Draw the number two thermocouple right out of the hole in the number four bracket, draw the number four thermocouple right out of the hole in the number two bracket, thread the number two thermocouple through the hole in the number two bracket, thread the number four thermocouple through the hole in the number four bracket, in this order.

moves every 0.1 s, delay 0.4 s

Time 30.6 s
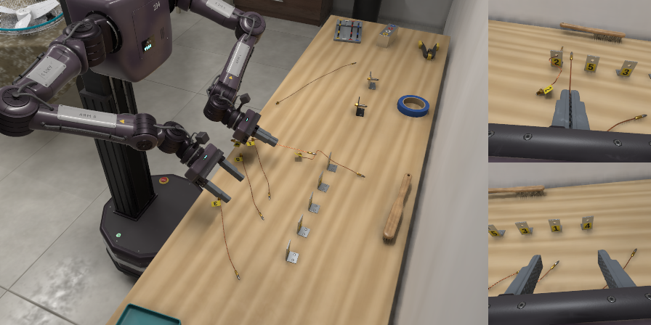C543 R496704444577553465459500409075e373638443 L527716505586540469467500406001e506665602

B500491500
B500483500
B500474500
B499466500
B499460500
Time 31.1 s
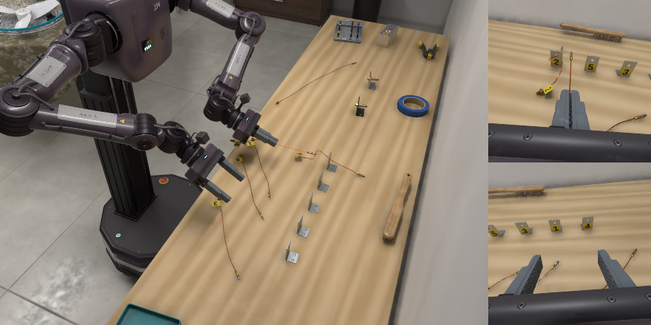C543 R495704443577553465459499409075e372638441 L526715504586540469467500406001e505665601

R498499500 B500455500
B500451500
B499447499
B499444499
B500443500
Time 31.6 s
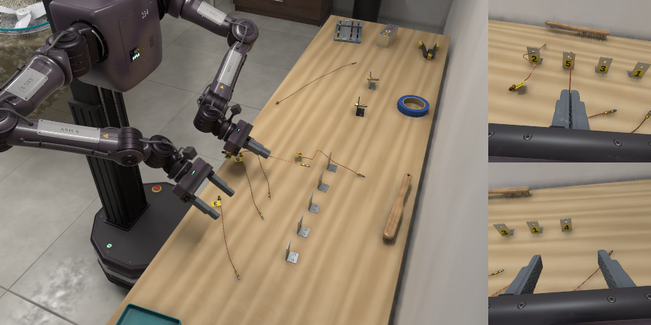C543 R487704425577553465459500409075e364638424 L518715486586540469467500406001e497665583

B500444500
B499445500
B499447500
B499451500
B500456499
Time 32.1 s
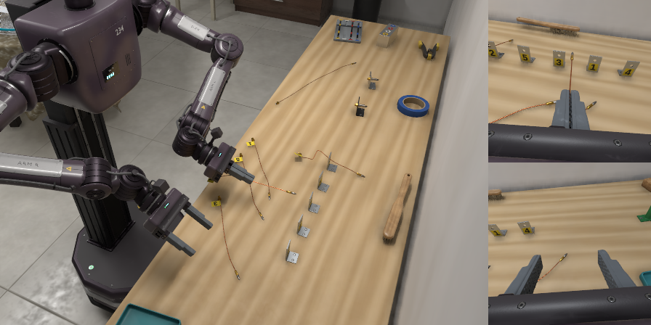C543 R473704396577553465459500409075e351638396 L504715458586540469467500406001e484665555

B500461499
B500468500
B499476501
B499483500
B500491500
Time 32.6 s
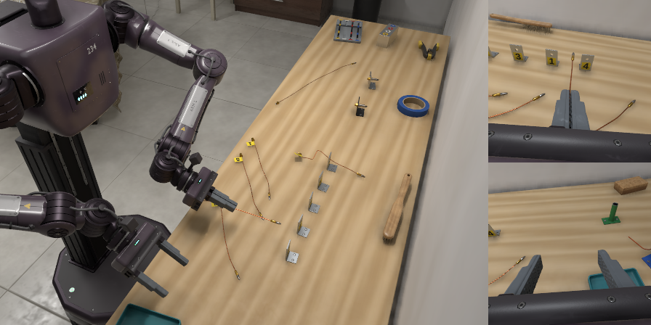C543 R462704372577553465459500409075e339638372 L493715434586540469466500406001e473665531

hold
hold
hold
hold
hold
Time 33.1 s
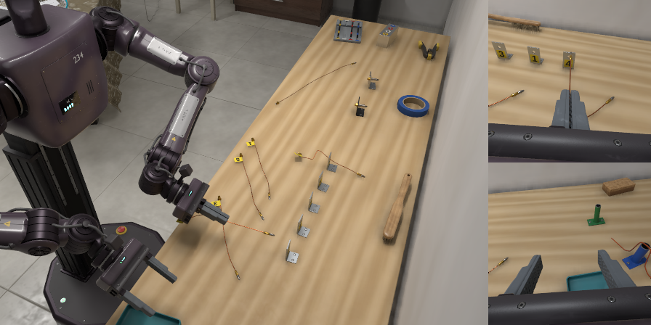C543 R459704365577553465459500409075e336638364 L490715427586540469467500406001e469665524

hold
hold
hold
hold
R499499501 L499499501
